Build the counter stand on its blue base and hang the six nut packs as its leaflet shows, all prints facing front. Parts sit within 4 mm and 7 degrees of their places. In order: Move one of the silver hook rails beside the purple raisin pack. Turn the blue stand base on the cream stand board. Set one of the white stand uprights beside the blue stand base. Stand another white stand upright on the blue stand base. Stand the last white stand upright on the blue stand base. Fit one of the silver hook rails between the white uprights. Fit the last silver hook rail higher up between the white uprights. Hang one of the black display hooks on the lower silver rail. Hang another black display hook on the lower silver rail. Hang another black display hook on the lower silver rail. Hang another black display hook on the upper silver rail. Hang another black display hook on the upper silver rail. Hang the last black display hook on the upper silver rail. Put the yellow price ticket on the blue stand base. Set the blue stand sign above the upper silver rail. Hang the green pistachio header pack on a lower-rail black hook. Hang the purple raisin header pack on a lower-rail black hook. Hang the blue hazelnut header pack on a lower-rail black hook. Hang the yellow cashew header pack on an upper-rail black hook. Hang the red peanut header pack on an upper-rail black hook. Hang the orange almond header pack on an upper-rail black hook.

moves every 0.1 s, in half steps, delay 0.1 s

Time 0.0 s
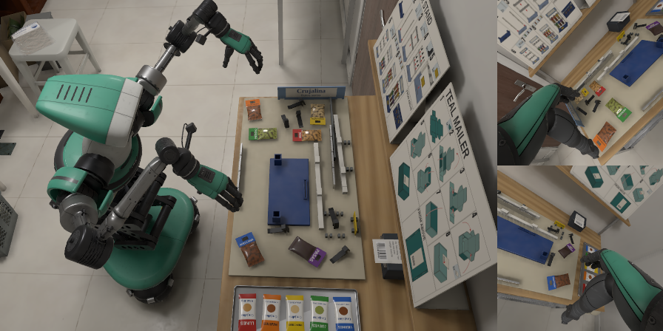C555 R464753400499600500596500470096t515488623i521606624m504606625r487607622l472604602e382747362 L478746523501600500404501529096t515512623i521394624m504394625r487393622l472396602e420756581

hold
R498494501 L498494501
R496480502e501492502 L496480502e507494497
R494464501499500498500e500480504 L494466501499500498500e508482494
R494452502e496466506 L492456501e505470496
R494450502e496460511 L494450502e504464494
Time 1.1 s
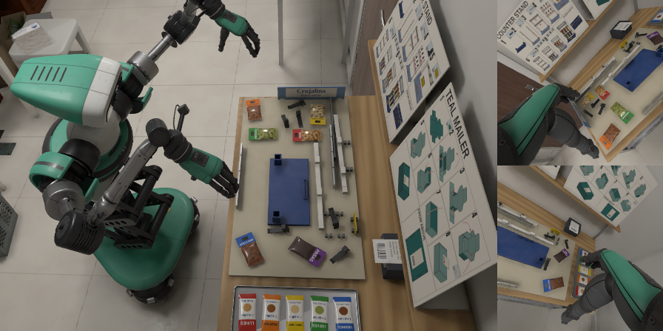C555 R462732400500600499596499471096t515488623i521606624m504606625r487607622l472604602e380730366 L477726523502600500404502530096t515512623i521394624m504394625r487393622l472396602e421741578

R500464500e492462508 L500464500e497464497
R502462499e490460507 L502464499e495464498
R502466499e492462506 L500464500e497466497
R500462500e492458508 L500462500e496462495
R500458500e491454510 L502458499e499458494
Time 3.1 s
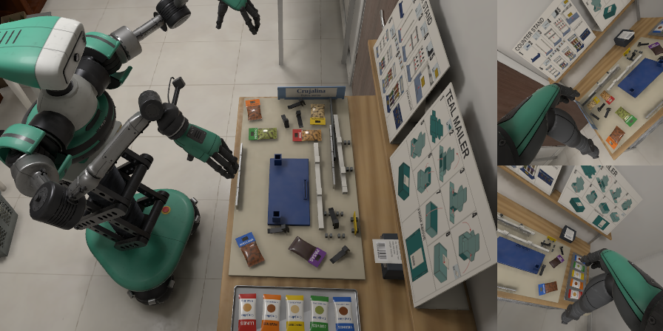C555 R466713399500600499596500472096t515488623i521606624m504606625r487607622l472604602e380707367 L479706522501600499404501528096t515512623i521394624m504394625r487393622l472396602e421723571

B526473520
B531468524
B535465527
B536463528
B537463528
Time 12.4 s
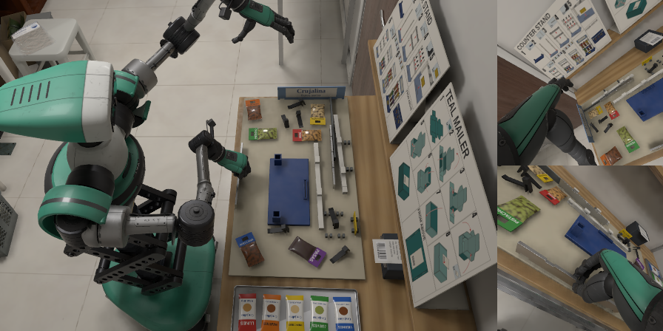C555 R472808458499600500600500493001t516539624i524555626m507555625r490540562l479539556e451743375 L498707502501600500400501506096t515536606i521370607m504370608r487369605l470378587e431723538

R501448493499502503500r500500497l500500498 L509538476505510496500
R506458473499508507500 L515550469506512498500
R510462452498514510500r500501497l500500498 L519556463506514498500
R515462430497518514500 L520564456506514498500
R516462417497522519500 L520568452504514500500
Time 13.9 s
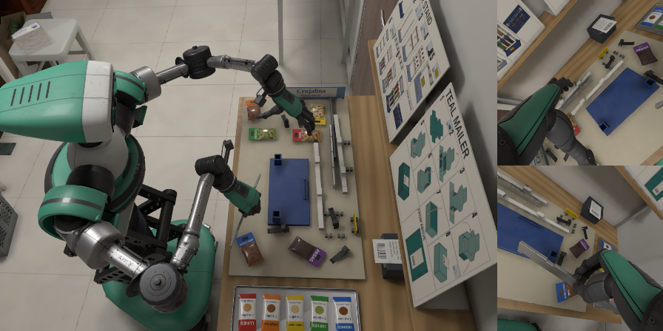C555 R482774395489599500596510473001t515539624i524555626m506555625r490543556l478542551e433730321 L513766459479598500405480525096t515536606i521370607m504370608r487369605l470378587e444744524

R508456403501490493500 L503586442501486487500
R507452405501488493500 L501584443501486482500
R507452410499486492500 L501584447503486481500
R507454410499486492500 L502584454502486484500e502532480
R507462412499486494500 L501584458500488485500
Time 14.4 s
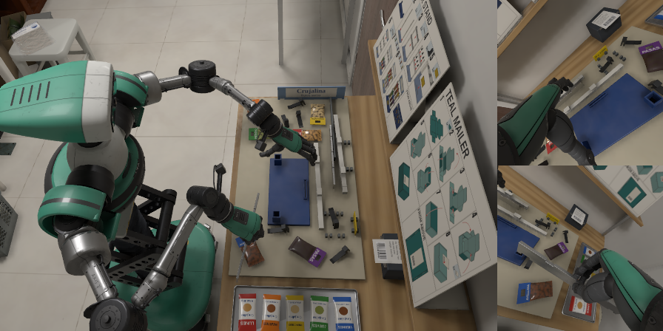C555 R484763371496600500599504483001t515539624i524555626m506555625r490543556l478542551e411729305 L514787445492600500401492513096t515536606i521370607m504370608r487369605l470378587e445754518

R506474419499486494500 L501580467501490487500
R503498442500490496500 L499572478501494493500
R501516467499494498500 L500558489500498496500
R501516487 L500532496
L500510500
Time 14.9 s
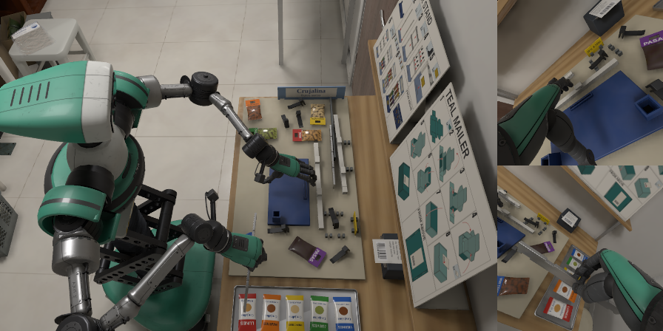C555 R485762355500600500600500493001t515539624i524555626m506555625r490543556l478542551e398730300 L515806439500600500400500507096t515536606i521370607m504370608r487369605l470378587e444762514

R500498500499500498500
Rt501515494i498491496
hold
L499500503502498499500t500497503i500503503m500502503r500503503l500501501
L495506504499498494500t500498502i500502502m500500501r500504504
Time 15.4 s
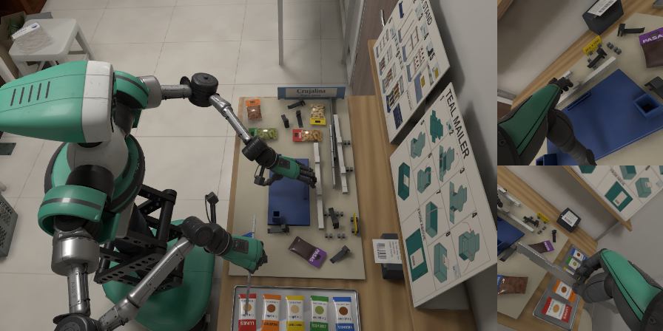C555 R485762355500600499600500493001t515539624i523555625m506555625r490543556l478542551e398730300 L515806439501600500400501506096t515536607i521371607m504370609r487370605l470378587e444762514

L492512506495498489500t500491506i500505503m500503501
L493522505496500491500t500498502i500503502m500503502
R498498501 L496532502t500494504i500504503m500503502
L498532501499500498500t500502499i500499500m500500501
L500526500t500497502i500501501m500501501e497504499
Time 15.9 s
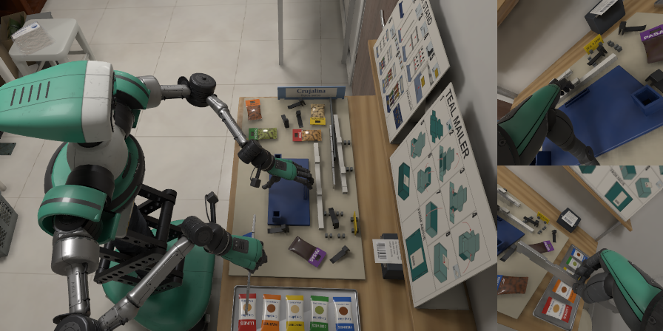C555 R485762355500600499600500493001t515539624i523555625m506555625r490543556l478542551e398730300 L514813439507600498400507506096t515530612i521376611m504374611r487373608l471380590e441765516

L500514500t500490506i500505503m500503502
L500502500t500499500i500501500m500501500
Lt500505497i500498499m500499500
Lt501507496
L500500500m500499500
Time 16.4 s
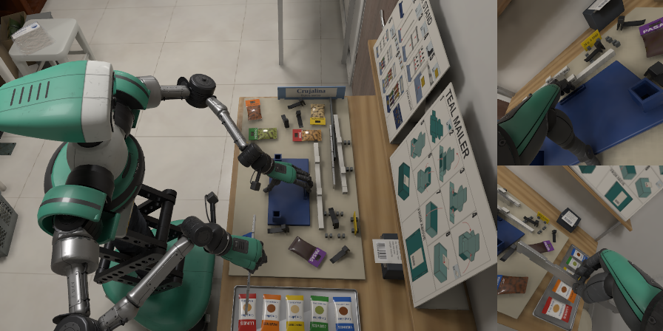C555 R485762355500600499600500493001t515539624i523555625m506555625r490543556l478542551e398730300 L514815439507600498400507506096t515531611i521375611m504374612r487373608l471380590e441765516

L500502500t500501499
L502504499501500502500
hold
L500500500
hold
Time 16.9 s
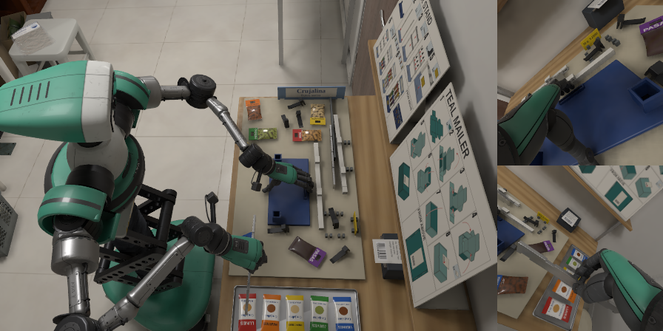C555 R485762355500600499600500493001t515539624i523555625m506555625r490543556l478542551e398730300 L514816439506600498400506506096t515532610i521375611m504374612r487373608l471380589e441765515

hold
Lt500495504i500505505m500506505r500506505l501505505
Lt500491507i500511508m500511508r500512509
Lt500489507i500511508m500511508r500506504l501505505
Lt500496504m500507504r500506504l500504504
Lt500503497i500503501m500503500r500502501l500505504
Lt500498500i500505502m500505500r500502501
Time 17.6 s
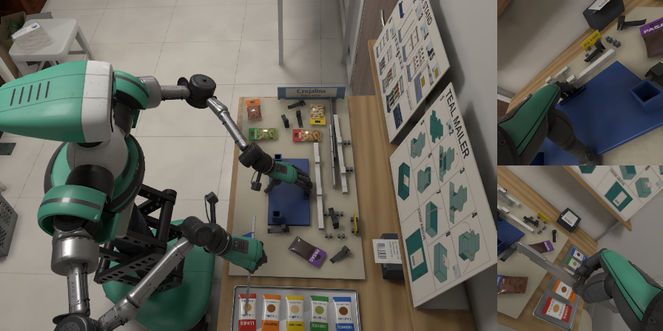C555 R485762355500600499600500493001t515539624i523555625m506555625r490543556l478542551e398730300 L514815439507600498400507506096t515529614i521381617m504379617r487382615l472388597e441765516

Lm500504501r500502501
Lt500494503i500507503m500506502r500503501l500502501
Li500508504m500506503l500502501
Li500509504m500507503
Lt499497502i500510505r500504502
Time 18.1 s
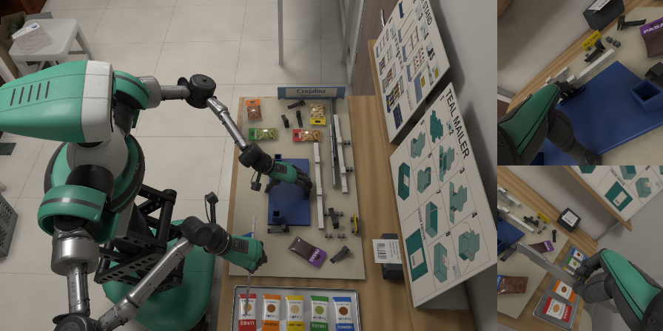C555 R485762355500600499600500493001t515539624i523555625m506555625r490543556l478542551e398730300 L514815439507600498400507506096t516525615i521381617m504380617r487382615l472392599e441765516

L498504501t499497502i500511505
L496502502500500500500
L492502506500504500500t499495502i500512505m500507503r500505502
L486504508500506500500
L480504509500508500500t496494502i500513505r500506502
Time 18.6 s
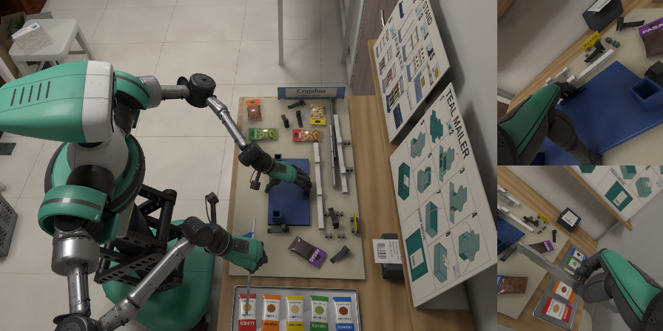C555 R485762355500600499600500493001t515539624i523555625m506555625r490543556l478542551e398730300 L514815440508600497401508508096t518524617i521381617m504380618r487382615l472392599e440765517

L472502512501510502500t494494502i499515506m500508502r501507503
L464502513501514502500t497489504i499514506r500505502
L456504515501518502500t499489504
L448504516500522500500t500490504i499518508
L445510519501524502500t499493502i500519508m501517506r500506502l500501501
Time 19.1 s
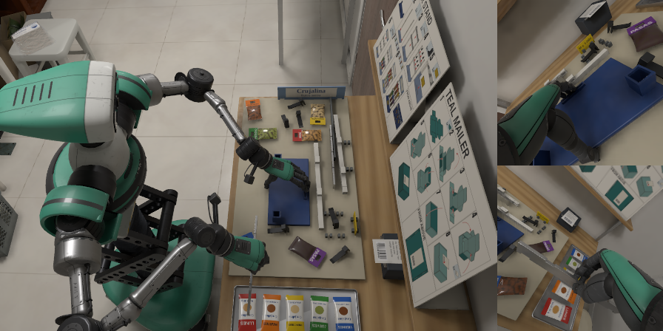C555 R485762355500600499600500493001t515539624i523555625m506555625r490543556l478542551e398730300 L508813443509600497403509522096t515513621i520386619m503376616r487383616l472392599e436763525

L460512518502528504500t500495502i500511505r500503501
L470510517502534504500t500495501i500505501l500496498
L470510517502536504500t499494501i500505501
L469512520502536504500t496518493i501492496m500496499r500499500
Rt501515494i499492497 L469512520499536503500t495521493i501490496
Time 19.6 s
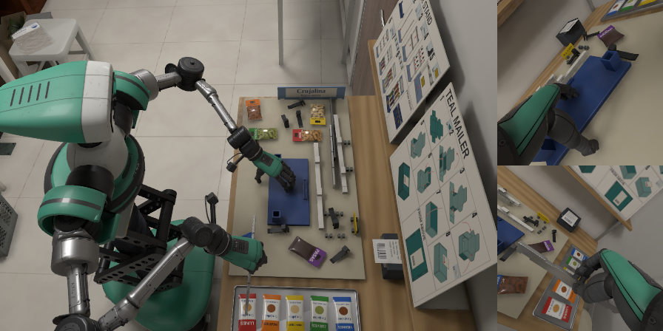C555 R485762355500600499600500493001t515539624i523555625m506555625r490543556l478542551e398730300 L499814447507600495416508553096t516512621i520390621m503384620r487385617l472388597e429758534

L480512513499524503500t497522492i501490496m501497500
Lt499505498i501494498m502502501
Lt500497501i501500500m502505502
L499500498500500500500t501495502i500503501m503506502
L500500500i500504502m503507503
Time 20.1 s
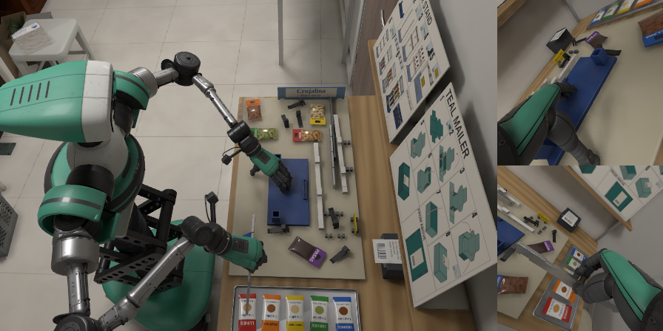C555 R485762355500600499600500493001t515539624i524555625m506555625r490543556l478542551e398730300 L498814448508600494419510558096t515521618i521385619m504383620r487385617l472388597e427757536

Lm502506503
Lm502506502
Lm501506502
hold
L490506502502510504500
L481510506502522506500m500506501
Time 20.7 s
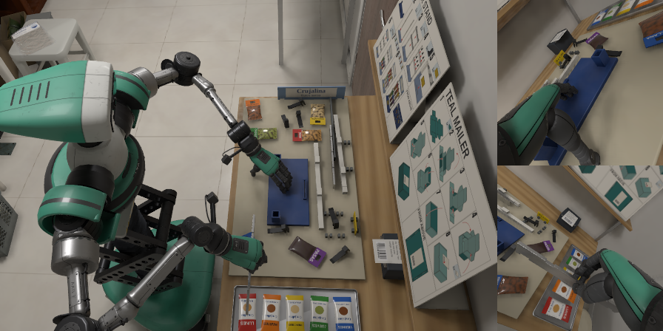C555 R485762355500600499600500493001t515539624i524555625m506555625r490543556l478542551e398730300 L497814449507600493422509562096t515520618i521386620m503383620r487385617l472388597e427756536

L478512510505532507500
L478510510504536505500m503509502
L482510508502538506500
L487510506502538506500m504511503
L490510502502526506500m505511503
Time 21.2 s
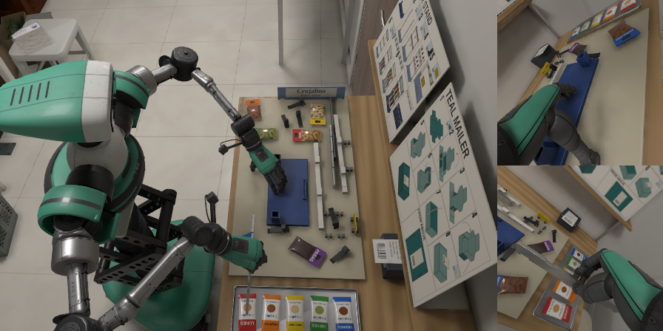C555 R485762355500600499600500493001t515539624i524555625m506555625r490543556l478542551e398730300 L494814451505600493443508582096t515520618i521386620m502383619r487385617l472388597e426753539

L491510500502512506500m505511504
Lm505511504
Lm505511504
hold
hold
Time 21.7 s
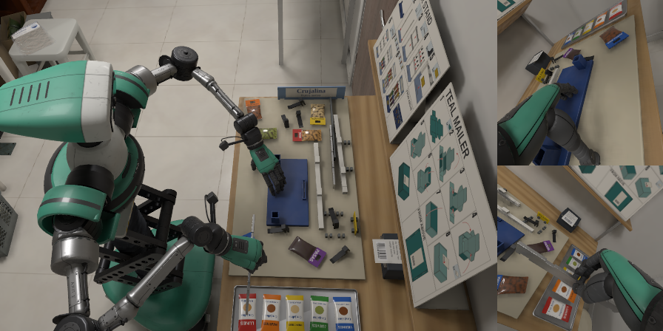C555 R485762355500600499600500493001t515539624i524555625m506555625r490543556l478542551e398730300 L494814450505600492447509584096t515520618i521386620m505386621r487385617l472388597e426753539

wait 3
Lm501508503
hold
L494514502506502504500m500507503
R503502501500504500500 L494504502t500497502i500504502m499506503r500503502l500503502
R511510504500514500500 L494478502t500492505i500510505m499510504r500509505l500508506
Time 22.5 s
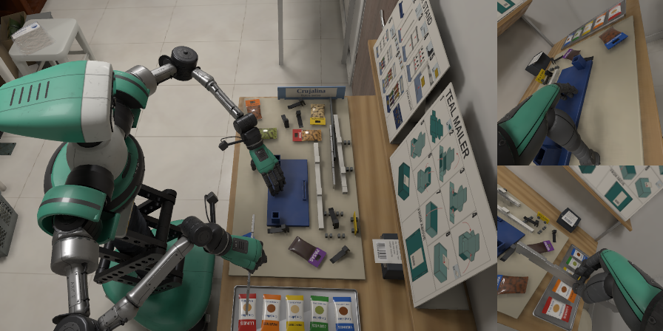C555 R485762355501600499600499490001t515539624i524555625m506555625r490543556l478542551e398730300 L493813450504600493448508585096t515519619i521388621m505388622r487386618l472390598e426753539

R520520506500524500500 L498450501t500490505i500512505m499514503r500512505l500510507
R526526510499530498500 L503430501t500489504i500511504m499511502r500512503l500509506
R526528510497534499500 L504432505503504503500t500488502i500508501m500510500r500511501l501508504
R526528510497538499500 L507448512508512503500t500492501i500510500m500512500r500512500l501509504
R528530510497538499500 L515468520512522503500t500496500i500512500m500512500r500511500l501508503
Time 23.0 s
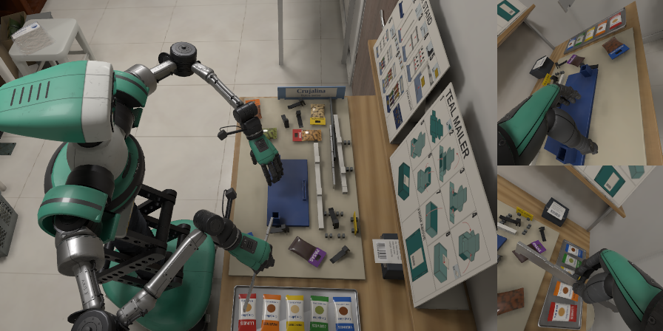C555 R492769357501600498593498463001t515539624i524555625m506555625r490543556l478542551e410731305 L494799452502600497451504587083t515503624i521404625m504406625r487404622l472403606e427748539

R529530511499536498500 L520482526515528504500t500497500i500512500m500512500r500511500l500501501e524486485
R529530511499536498500 L521486528518530505500t500493500i500513500m500512500r500512500l500503501e527486482
R528530510499536498500 L520488531518530505500t500488500i500510500m500505500r500511500l500508502e528490479
R528530510497536499500 L520490531518530505500t500488500i500505500m500505500r500505500l500510502
R526530510497538499500 L520488531518532505500t500488500i500503500r500503500l500507501
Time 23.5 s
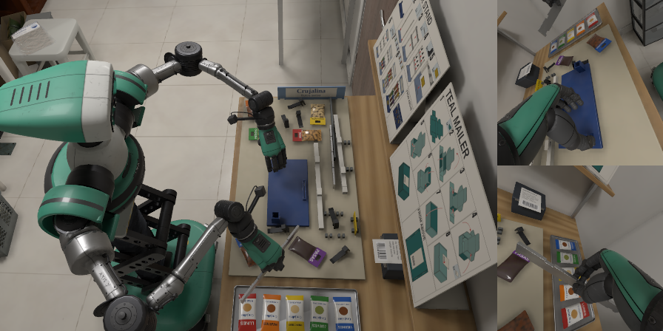C555 R500778360501600496572497431001t515539624i524555625m506555625r490543556l478542551e424735314 L500794461499599514480486597054t515490624i521421625m504421625r488420622l473415609e434745534

R529528511499538498500 L519488529517532504500t500497500i500503500l500506500
R529528511499536498500 L519492529517530504500t500501500i500501500m500500501r500501500l500502500
R526530510497536499500 L516500528517526504500t500497500m500501500r500501500l500503500
R526530510497536499500 L512516519512520503500t500489499i500505499m500502499
R528530510499536498500e539498549 L507524512507512501500t500499500i500499500m500501500l500499500
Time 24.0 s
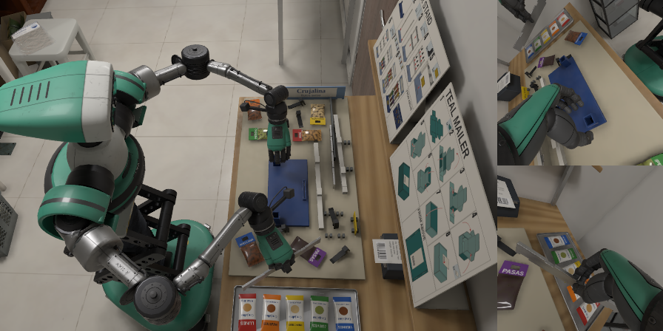C555 R508787363500600494544495410001t515539624i524555625m506555625r490543556l478542551e436739326 L504795468501596527504473596043t515482624i521425625m504423625r488422622l473420609e441744528

R528530510499536498500e538484551 L502516506504506500500t500499500i500499500l500500499
R528526510499536498500e537486556 Lt500502500l500501500
R526528510499536498500e534500559 Ll500501500
R526532510499536498500
R528540510499536498500 L500500500
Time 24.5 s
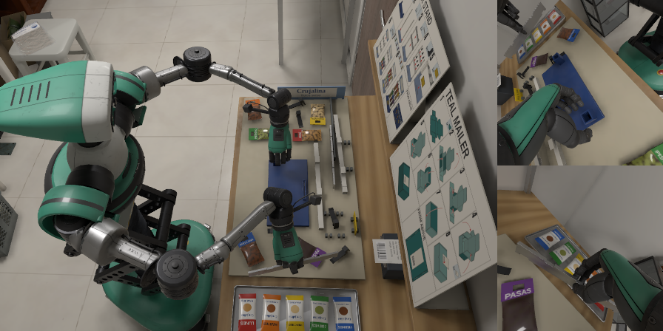C555 R515795365500600494514494401001t515539624i524555625m506555625r490543556l478542551e445738341 L504797469501596529506471596046t515483624i521423625m504423626r488422622l472420609e441745527

R526546509497534499500
R518552507497524499500
R511548504499514498500
R504526500
R500506500500502500500
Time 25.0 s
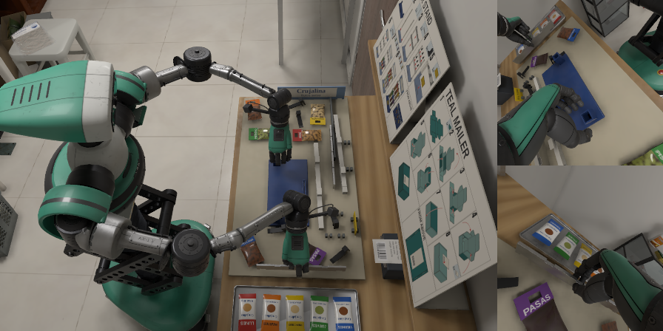C555 R520807367499600492494492400001t515539624i524555625m506555625r490543556l478542551e449744355 L505797469501596529506471596046t515483624i521423625m504423626r488422622l472420609e441745527

hold
hold
hold
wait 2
R500496500
hold
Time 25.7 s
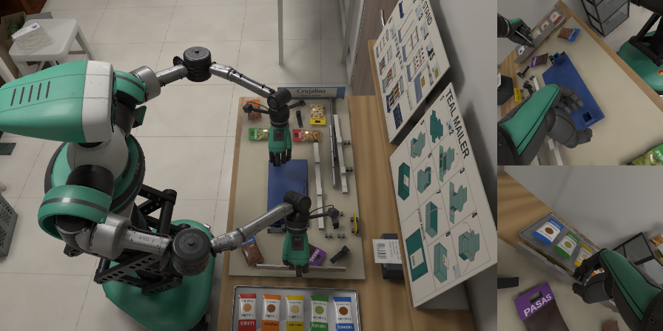C555 R520806367499600492494492400001t515539624i524555625m506555625r490543556l478542551e449744355 L505797469501596529506471596046t515483624i521423625m504423626r488422622l472420609e441745527

hold
hold
R499514498499500498500
R499526498
R499528498t502515495m499493497
R500520500
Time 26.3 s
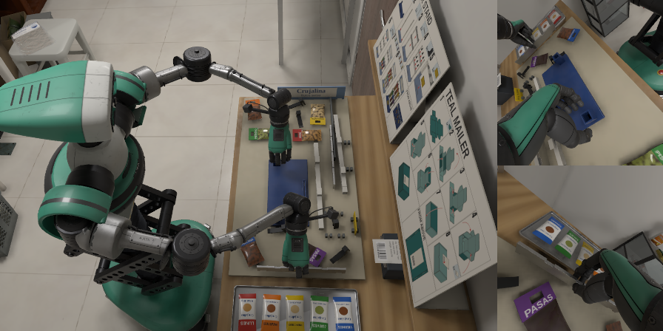C555 R520811366500600492494492401001t515539624i524555625m506555625r490543556l478542551e449746356 L505797469501596529506471596046t515483624i521423625m504423626r488422622l472420609e441745527

R498510501
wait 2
R500500500
hold
Rt501511497i499494498m500495498
Rt500504499i500498499m500498499
Rt500499500i500501500m500501500
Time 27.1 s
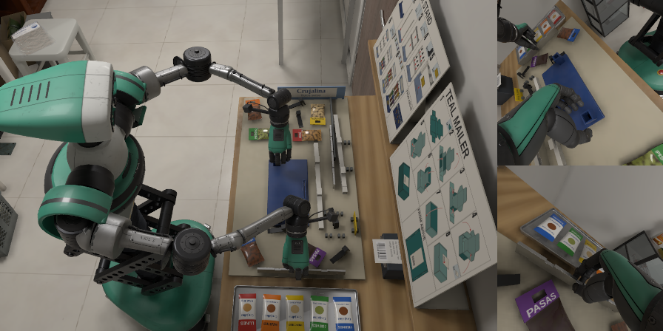C555 R520812367500600492494492401004t515537624i525556625m506556626r490543556l478542551e449747356 L505797469501596529506471596046t515483624i521423625m504423626r488422622l472420609e441745527

Rt500499500m500501500
Rt500498500i500502500m500502500
Rt500498500i500502500m500502500
Rt500494500i500506500m500506500r500499501l500499501
Rt500489500i500511500m500511500r500497503
Rt500485500i499515500m500515500r500498506l501498505
Rt500485500i499515500m500515500l501499504
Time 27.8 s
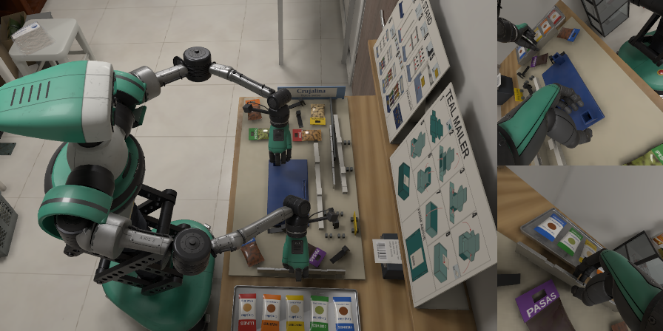C555 R520812367500600492494492401021t515529624i524565625m506565626r490541558l478541552e449747356 L505797469501596529506471596046t515483624i521423625m504423626r488422622l472420609e441745527

Rr500500503l501498504
Ri500505500m501505500r500500502l500500504
Rr500500502
Rr500500502l500500502
Rr500500502l501500501
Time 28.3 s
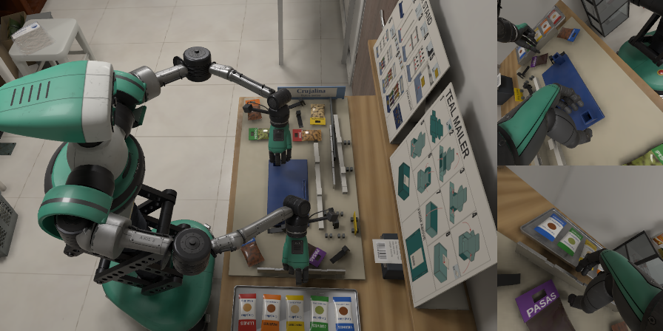C555 R520812367500600492494492401046t515516624i524577625m507578626r490540564l478539559e449747356 L505797469501596529506471596046t515483624i521423625m504423626r488422622l472420609e441745527

Rr500500502
R500496500
R500480500
R500462500
R499452498
R497450497
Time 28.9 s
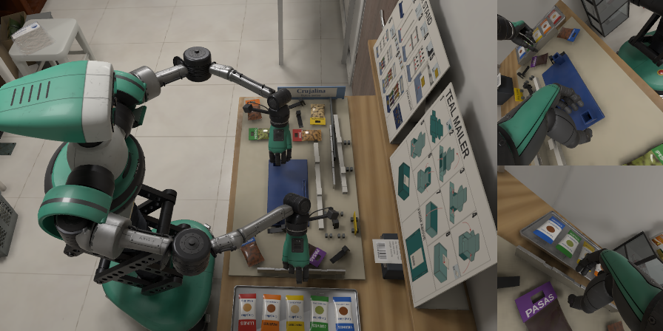C555 R520807367500600492494492401046t515516624i524577625m507578626r490540566l479539559e449744354 L505797469501596529506471596046t515483624i521423625m504423626r488422622l472420609e441745527

R491444489502496499500
R482436479502492499500
R468430462502486499500e475442423
R454430448503480501500e463420409
R446432441503478503500e449426407
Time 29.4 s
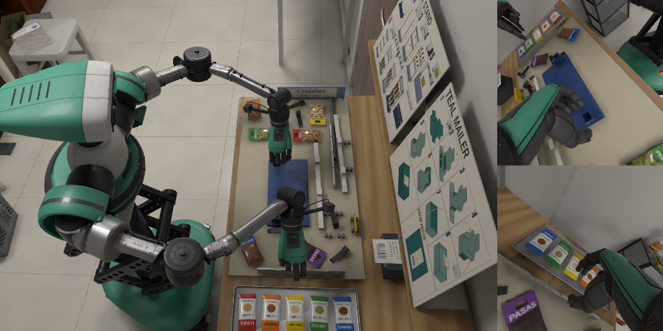C555 R515790361502600493502493400046t515516624i524577625m507578626r490540566l479539559e444730337 L505797469501596529506471596046t515483624i521423625m504423626r488422622l472420609e441744527

R446438441503478503500e444450415
R459446450503480501500
R470462465501486502500
R483478481501492502500
hold
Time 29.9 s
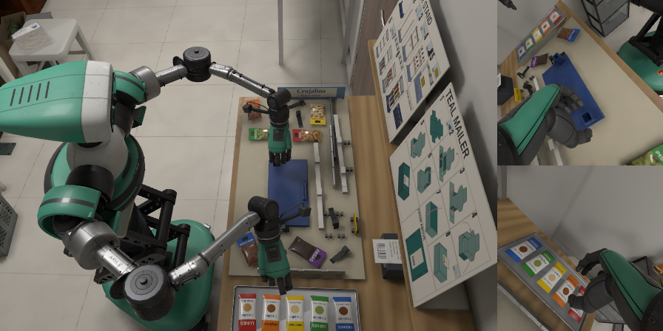C555 R503776348502600496520496402046t515516624i524577625m507578626r490540566l479539559e432722321 L504797469501596529506471596046t515483624i521423625m504423626r488422622l472420609e441745527

hold
hold
hold
R500502504502500499500
R501506513506502499500
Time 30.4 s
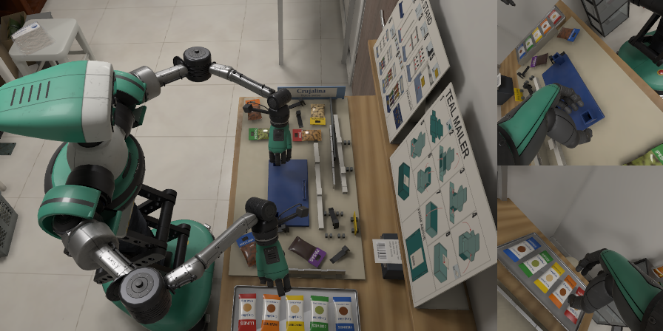C555 R503776349501600497520497402046t515516624i524577625m507578626r490540566l479539559e432722321 L505797469501596529506471596046t515483624i521423625m504423626r488422622l472420609e441745527

R502512525514502498500e504498505
R502518539523502497500e501496502
R500522555529504496500e501498502
R499524568538506497500e504498505
R496524582547510497500e503502503
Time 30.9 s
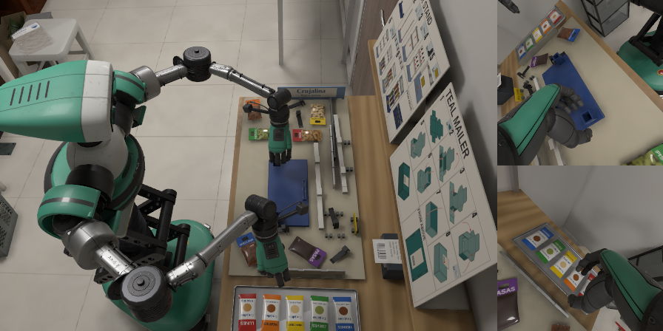C555 R504781361504598520517519403046t515516624i524577625m507578626r490540566l479539559e433722322 L504797469501596529506471596046t515483624i521423625m504423626r488422622l472420609e441744527

R494522596554514498500e503502503
R491514611561520500500e504500505
R489502620567528504500e504500505
R489490629574536509500e505496507
R488476632576542515500e504500505
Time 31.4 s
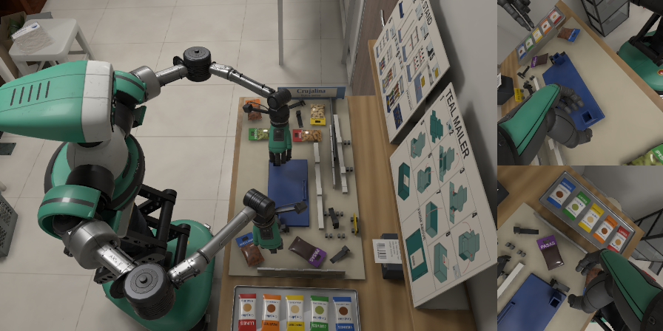C555 R502783398516567573492574433046t515516624i524577625m507578626r490540566l479539559e434722324 L504797469501596529506471596046t515483624i521423625m504423626r488422622l472420609e441745527

R493458630579550522500e504502505
R497444623583556530500e504502505
R506430613584562538500e504500505
R516422598583568547500e504502505
R529420577581572556500e504504505
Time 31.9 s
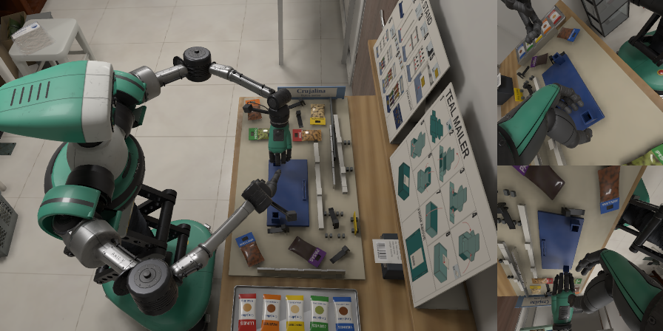C555 R505763429553515584447583518046t515516624i524577625m507578626r490540566l479539559e436721326 L504797469501596529506471596046t515483624i521423625m504423626r488422622l472420609e441745527

R541424554579574562500e505500507
R549436533578576569500e505500507
R557450515576576574500e504504505
R561468495570576576500
R558490479567576578500
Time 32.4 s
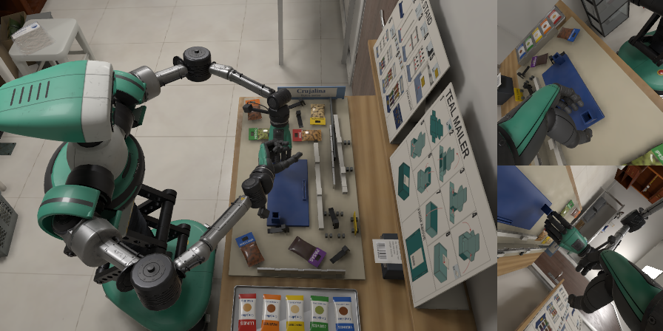C555 R520751434588519544453513587046t515516624i524577625m507578626r490540566l479539559e437721328 L505797469501596529506471596046t515483624i521423625m504423626r488422622l472420609e441745527

R552508469563576580500
R540528461558574577500
R527544456552572575500e504506505
R513556455547570573500
R500562454538568568500
